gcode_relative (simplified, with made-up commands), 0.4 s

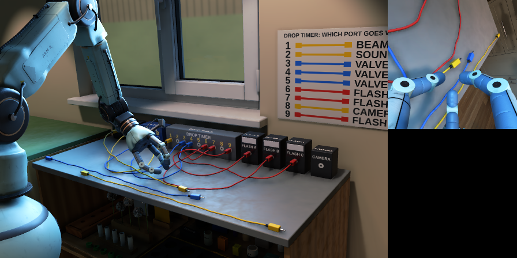R 413 -68 65, 2 -76 -64, -86 -34 38, 25, tips 0 -21 146, 18 10 147, -18 10 147. Base. Camera -403 -844 484, 76 60 -27, 61 -79 -6

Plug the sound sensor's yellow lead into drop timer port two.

G91 G1 X-3.6 Y-13.2 Z-10.2 A0.0 B0.0 C-0.5 S24.6
